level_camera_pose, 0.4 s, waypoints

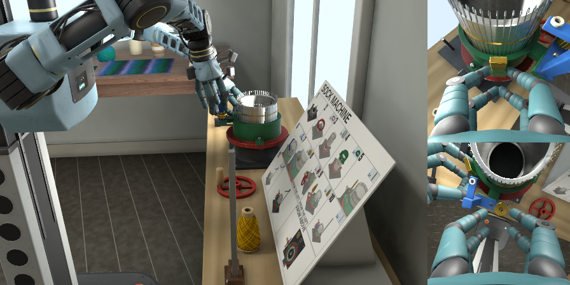R -15 391 1087, 17 98 7, 37 0 -93, 34, tips 18 -25 131, 19 25 131, -19 25 131, -19 -25 131. L 45 467 1188, 42 74 -53, -78 0 -62, 19, tips 19 17 130, 19 -18 130, -19 -4 125, -19 4 125. Base. Camera 1321, -2 42 91, 100 4 0
R496598522517598507537500407034t500500500i500500500m500500500r500500500 L511617547542574447422500438019t500500500i500500500m500500500r500500500 B500500500

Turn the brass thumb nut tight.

R496597521517598507537500407034m500499500r500501500 L511616547542574448422500437005t500463477i500552448m500535464r500465464
